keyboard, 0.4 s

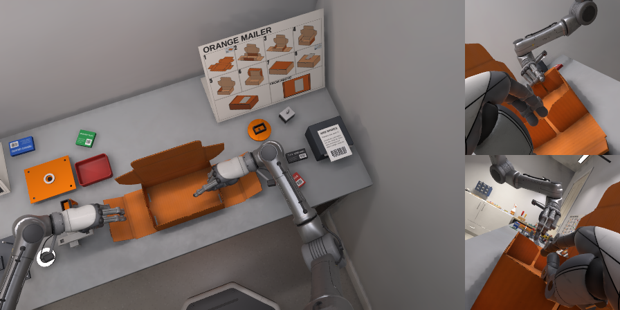R -66 1279 308, -53 80 -30, -79 -59 -18, 0, tips 27 85 101, 31 119 131, 6 44 69, -11 41 64. L -376 1231 197, 39 91 13, -86 41 -30, 68, tips 12 -8 134, 25 -94 135, 7 -90 135, -11 -44 72. Base. Camera 2099, 0 95 32, 100 0 0

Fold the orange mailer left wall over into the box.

R> thumb -1 0 2 L> a3 f9 s1 x8 thumb 0 -6 0 index 0 4 0 middle 0 2 0 ring 0 0 -1
